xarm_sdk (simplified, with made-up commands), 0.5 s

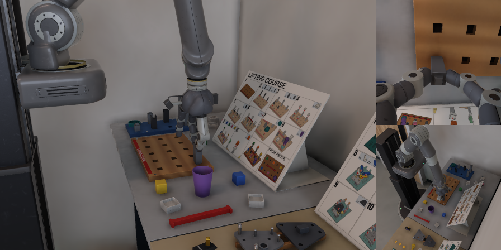R 429 -31 891, 2 6 -100, 1 100 6, 15, tips 0 -20 174, 30 95 175, 0 18 176, -30 95 175. Base. Camera 91 -952 1282, 30 90 -32, 95 -32 -1
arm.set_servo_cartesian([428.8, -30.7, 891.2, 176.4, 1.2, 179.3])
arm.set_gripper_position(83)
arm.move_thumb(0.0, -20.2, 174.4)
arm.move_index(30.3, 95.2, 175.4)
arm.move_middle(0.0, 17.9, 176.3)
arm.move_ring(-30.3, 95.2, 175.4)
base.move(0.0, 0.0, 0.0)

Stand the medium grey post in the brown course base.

arm.set_servo_cartesian([429.1, -31.0, 884.8, 176.4, 1.3, 179.3])
arm.set_gripper_position(0)
arm.move_thumb(0.0, -6.2, 168.3)
arm.move_index(30.3, 94.9, 175.6)
arm.move_middle(0.0, -3.1, 166.8)
arm.move_ring(-30.3, 94.9, 175.6)
